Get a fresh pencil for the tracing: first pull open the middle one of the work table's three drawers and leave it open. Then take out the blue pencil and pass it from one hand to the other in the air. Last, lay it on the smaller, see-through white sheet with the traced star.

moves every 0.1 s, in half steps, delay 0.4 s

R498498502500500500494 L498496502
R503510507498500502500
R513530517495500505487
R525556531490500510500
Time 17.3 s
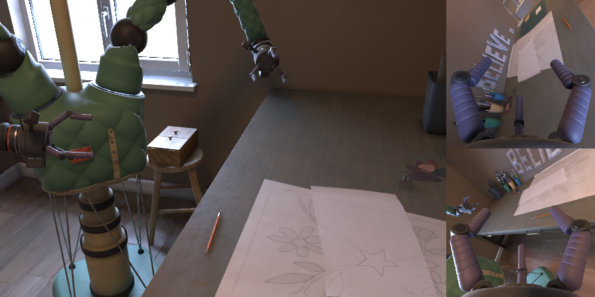C526 R426603472598515514513506401102e337513481 L541600592509518402408539499102e494515629

R536580546487500516480
R543598553484500519500
R548608560484500521493
R548612560481500523500 L496496499
R549612562481500523493
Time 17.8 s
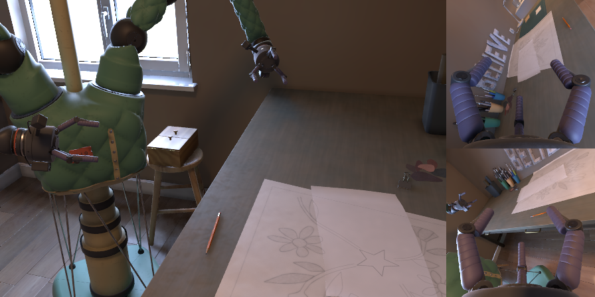C526 R429610476597520513513502401082e340516479 L541600592509518402408539499102e494515629

R547612562481500523500
R549612562481498523493
R548612560481500523500
R550612560481500523493
R547612562481500523500
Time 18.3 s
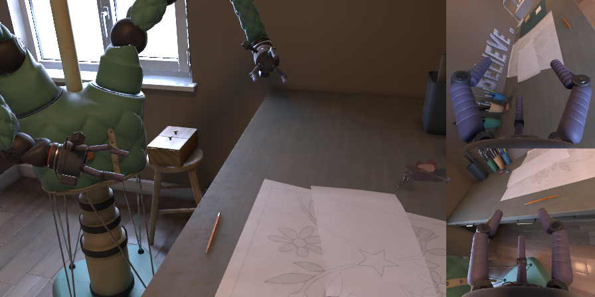C526 R440632487593535510514492401068e354529476 L541600592509518402408539498102e494515629

R549612562481500523492
R550612560481500523500
R550612560481500523493
R553606551484500521500
R560596540486500518497
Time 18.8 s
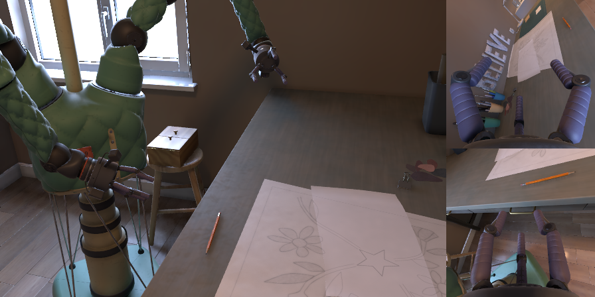C526 R450655499587549506516482403047e372543479 L541600592509518402408539498102e494515629

R561578524489502514500
R552556514492502511500
R536532505
R518514501
hold
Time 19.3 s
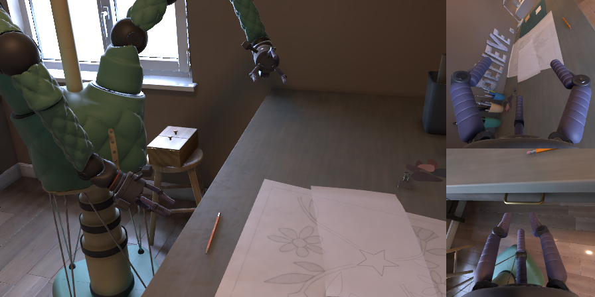C526 R460674508580560501520475405037e387554487 L541600592509518402408539498102e494515629

hold
R500498500
hold
hold
R511504498
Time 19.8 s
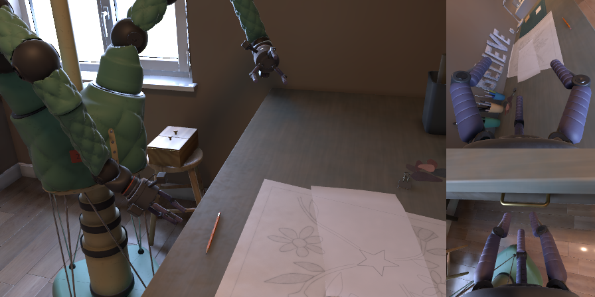C526 R466680509578563498520474406037e395559492 L541600592509518402408539499102e494515629

R529516495
R549528491
R559536491
R561538491
R556538494
R547534497
R539528499
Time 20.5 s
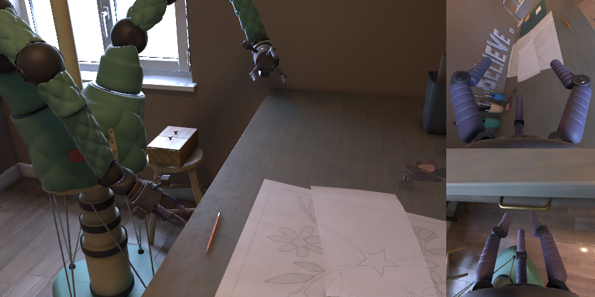C526 R470683508578563499520474406037e398562493 L541600592509518402408539499102e494515629

R529520499
hold
hold
R500498500500500500463
hold
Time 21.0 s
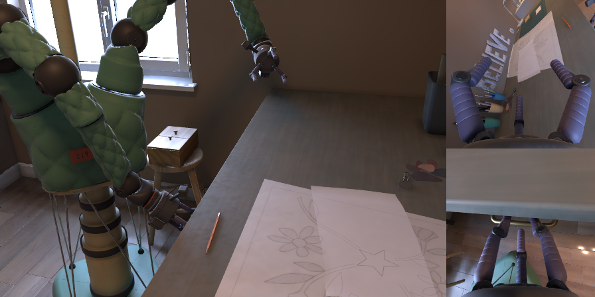C526 R481690507578563499520474406037e405570496 L541600592509518402408539499102e494515629

hold
hold
hold
hold
hold
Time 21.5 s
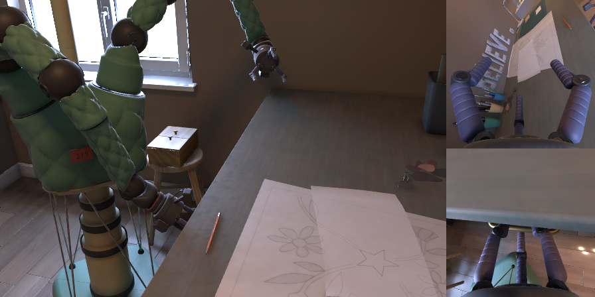C526 R483692507578563499520474406037e406572497 L541600592509518402408539499102e494515629

hold
hold
hold
R496494501
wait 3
R474494507
R452494515
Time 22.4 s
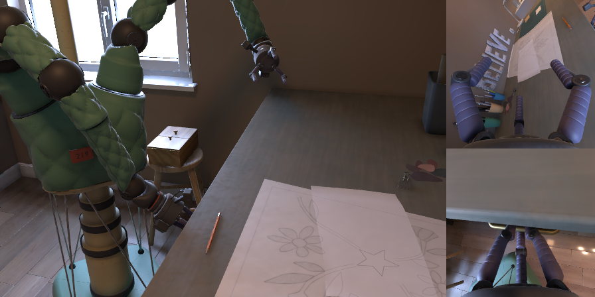C526 R483692507577563499520473406017e406572497 L541600592509518402408539499102e494515629

R422494524
R403494528
R388494534
R377494536e436506463
R373494537
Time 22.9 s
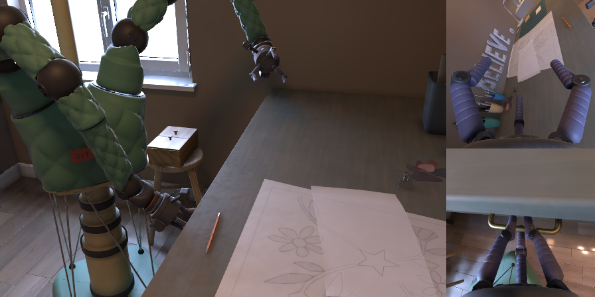C526 R479692508577563499520473406017e405572496 L541600592509518402408539499102e494515629

R371494538
R371494538500500500500
R371494538
R371496538
R375496537
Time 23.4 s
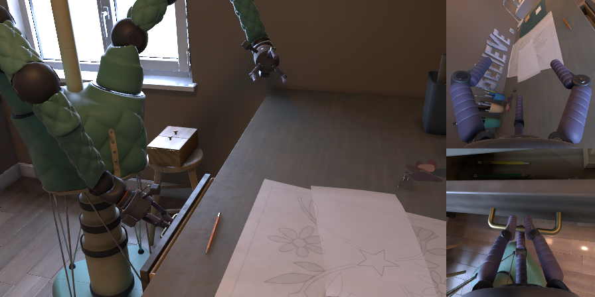C526 R455692515578563499520473406016e390573489 L541600592509518402408539499102e494515629

R386496533
R401496530
R422496524
R442496517
R463496511
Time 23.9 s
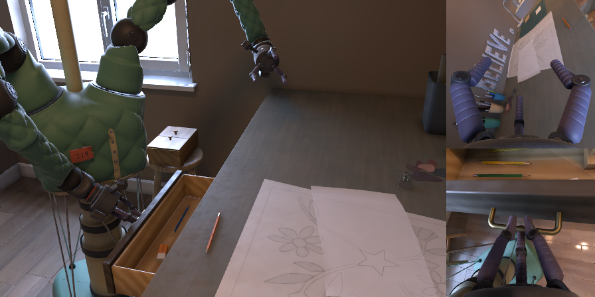C526 R430692523578563499521473406016e363580481 L541600592509518402408539499102e494515629

hold
hold
hold
hold
R496496501500502500521
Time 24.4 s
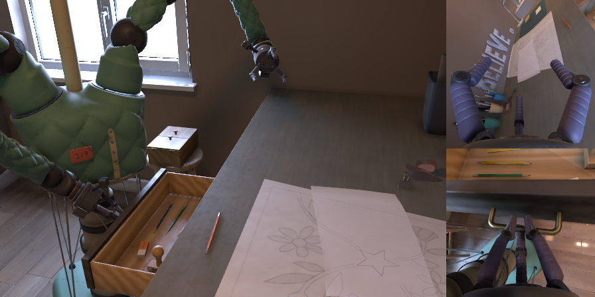C526 R420692526578563499520473406016e346584481 L541600592509518402408539499102e494515629

hold
hold
hold
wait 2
R496494499
R480480500
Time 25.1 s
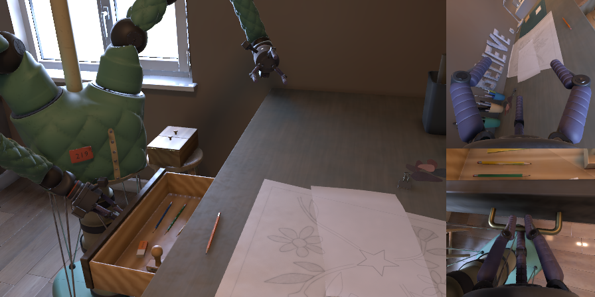C526 R419692526578563499520473406022e346584481 L541600592509518402408539499102e494515629

R462460497500498502500
R459432482502492509500
R468412467502488513500
R484424468502488513500
R494452480e521416506
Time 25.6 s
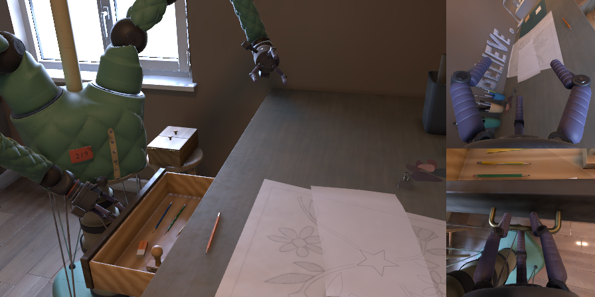C526 R419691526578563498520473406038e345583481 L541600592509518402408539499102e494515629

Re509454526
Re500470535
R498494498500498500497e501478539
R508486500503492507500e529454528
R525470499503484517500
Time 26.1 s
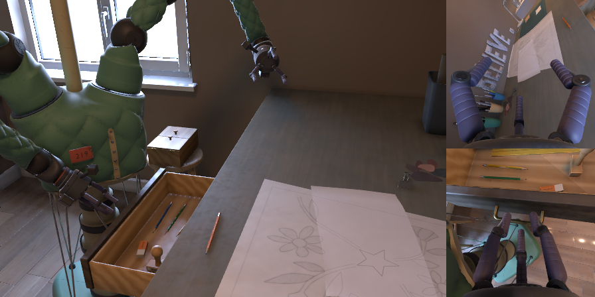C526 R413678521573568503527476407038e344563480 L541600592509518402408539499102e494515629

R539454499503476525500
R553454508505472529500
R567464523506470534500
R574476537506468534500
R580484542504468533500
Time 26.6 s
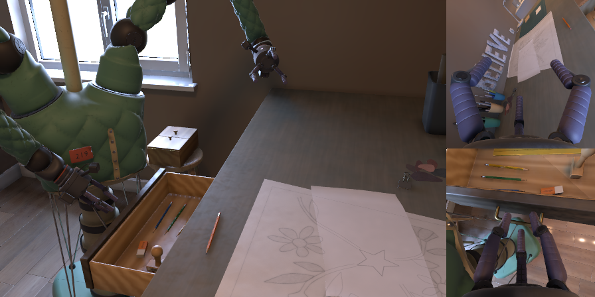C526 R414677521571570506531477408036e347556485 L541600592509518402408539498102e494515629

R577488543504470533500
R577488543504470531500
R566490537505474527500
R548496527504480521500
R529502518503486515500
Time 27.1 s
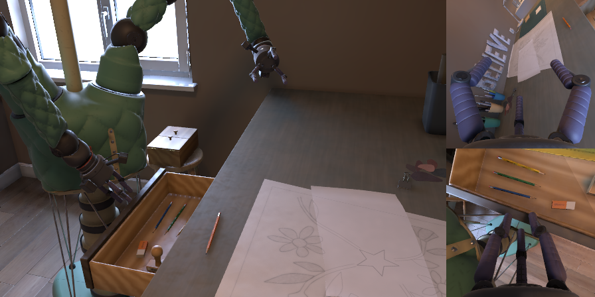C526 R427671525551583522553490416035e374538491 L541600592509518402408539498102e494515629

R520504514502490511500
R516504511500492508500
R516504511500492508500
R516504511500492508500
R517504509502492509500
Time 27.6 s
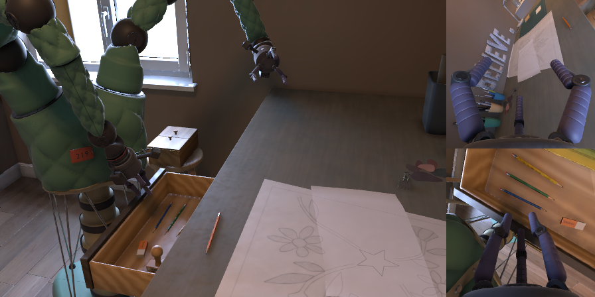C526 R439670531530590531567503425035e398532495 L541600592509518402408539498102e494515629

R516504511502492509500
R517504509502492509500
R518502512501492506500
R519504510501492506500
R514508511500492508497
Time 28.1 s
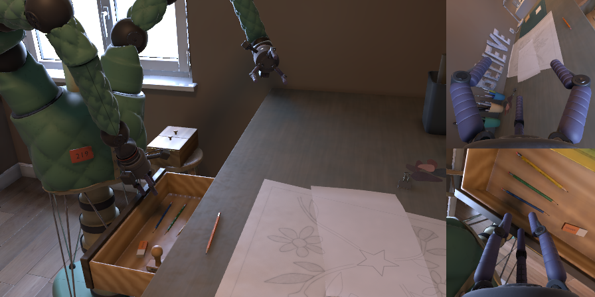C526 R443671533523592533570508429035e409532494 L541600592509518402408539498102e494515629

R508518510500492508500
R507528507500492508500
R505534505502492509500
R506536503502492509497
R504538503500492510500
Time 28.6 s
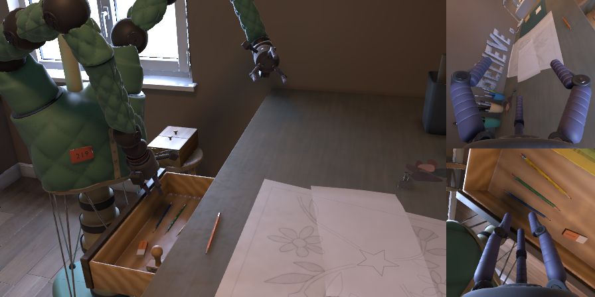C526 R447672535516592535574512433035e417533495 L541600592509518402408539498102e494515629

R504538503500494508500
R500542502499494508500
R500538502499496506500
R498526502499496504500
hold
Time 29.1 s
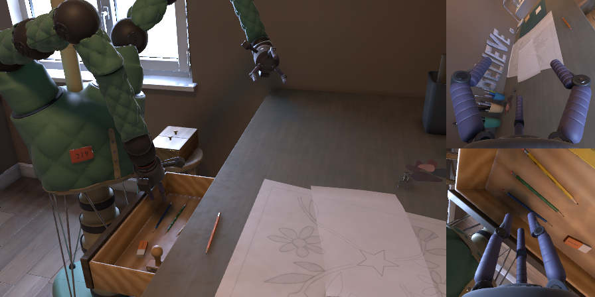C526 R449679536509592537576518438032e421539496 L541600592509518402408539499102e494515629

R498502500
hold
hold
hold
R496522497
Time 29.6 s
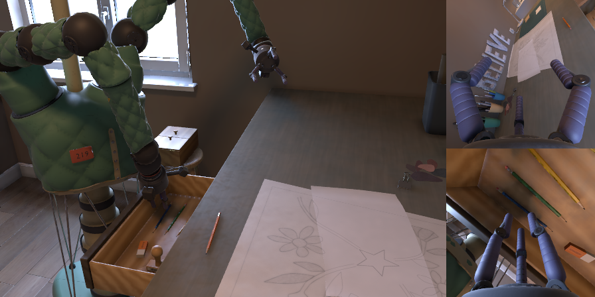C526 R449686537504593537577521440032e424546497 L541600592509518402408539499102e494515629

R497546495
R497562495
R499564496
R498554500
R496542499
R498524502
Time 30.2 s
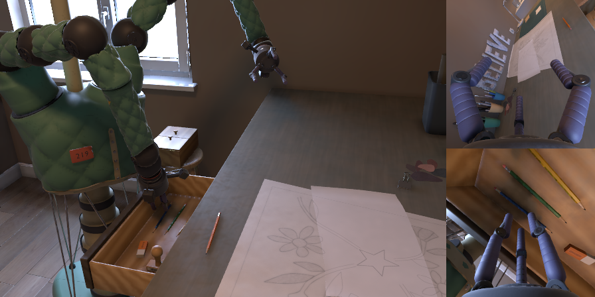C526 R449689536503593537577521440032e424549496 L541600592509518402408539499102e494515629

hold
R495510503502500500468
hold
hold
hold
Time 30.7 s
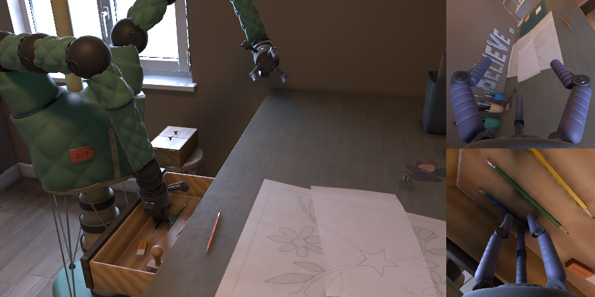C526 R449698535504593537578520440031e425559495 L541600592509518402408539499102e494515629

hold
hold
L498496502
hold
hold
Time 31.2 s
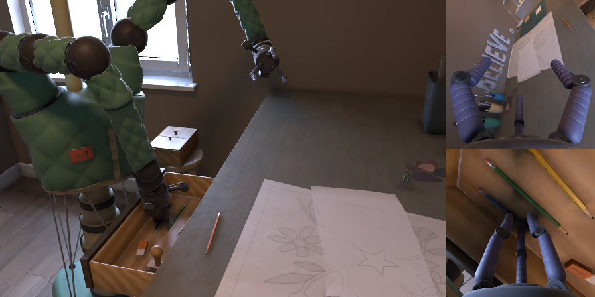C526 R449698535504593537578521440028e425559495 L541600592509518402408539499102e494515629

hold
R490480508 L481508482509506498492
R492454509502502502500 L461522460518514493481
R497416506 L438536431529522489500
R500386500502504498500 L423548414535528486471
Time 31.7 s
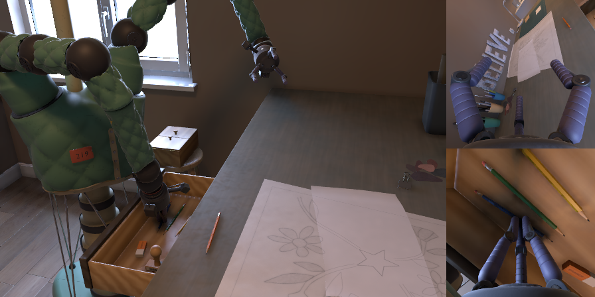C526 R450699535505593537578520440008e425559494 L541600592509518402408539499102e494515629

R506372499502506498500 L413554402541534486500
R518368493505508497500 L409558399546536484484
R539376485507514497500 L407558399546536484500
R561386477509518496500 L407560399546536484485
R583400469511522494500 L407560399546536484500
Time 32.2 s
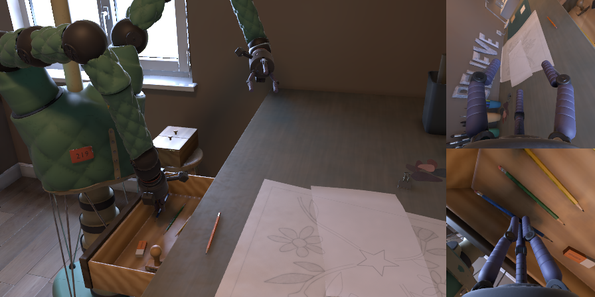C526 R449687535505593538577521439008e424550495 L532607581499532405411543515073e493511625

R599412462513524494500 L407558399546536484486
R604422457513526494500 L409558399546536484500
R608426455514528492500 L409558401546536484491
R604430457512526492500 L416560405542532484500
R597436461512524492500 L425562410538528485500
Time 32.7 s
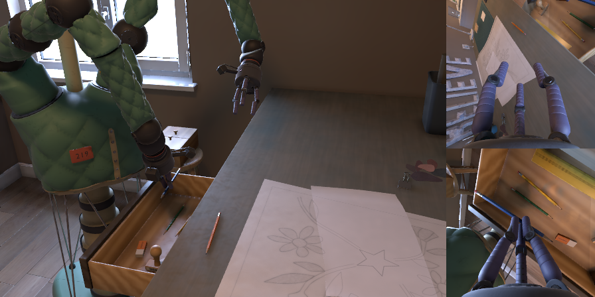C526 R461663531512590541569522431008e417529498 L513620559481562424425541552043e489502610

R577446468509520494500 L442554428529522489500
R557460476507514495500 L459544447520516492500
R533474486505508497500 L475526469
hold
hold
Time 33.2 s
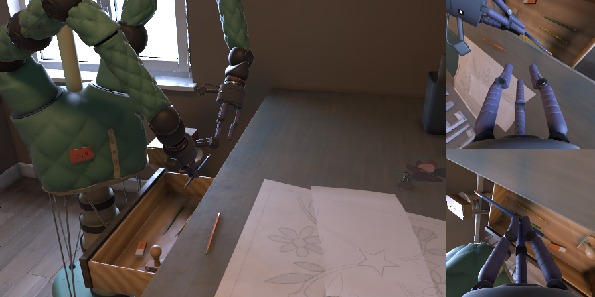C526 R480651523522586545559525423008e416526498 L499632542475581447441530575034e489501598

hold
hold
hold
hold
hold
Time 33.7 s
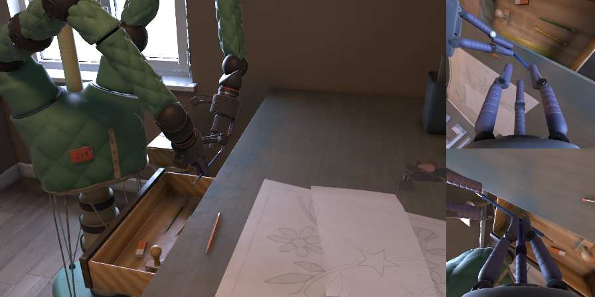C526 R486648521526585546555526421008e416526498 L495637536474585454445527579034e491504591

L496494501
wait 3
L498496502
hold
hold
L494510499500498502500
L493524497498496502500
L489536494498494502500
L489538492496494501500
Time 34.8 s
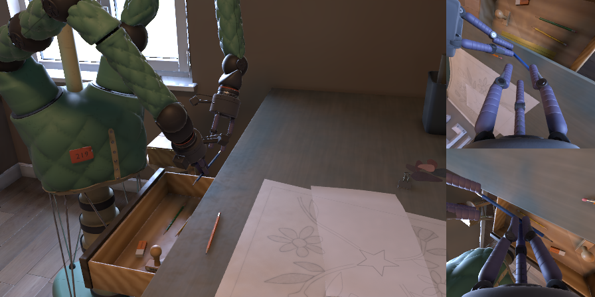C526 R486648521526585546555526421008e416526498 L495636536474585454445527579034e491503591

L489536494496494501500
L489530496
L493520497
hold
hold
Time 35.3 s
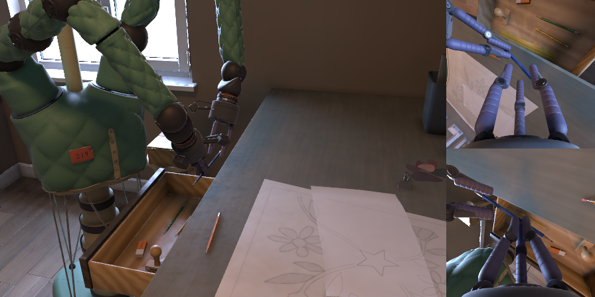C526 R486648521526585546555526421008e416526498 L494642535474584452443527577034e493507590

L498498502500500500465
hold
hold
hold
hold
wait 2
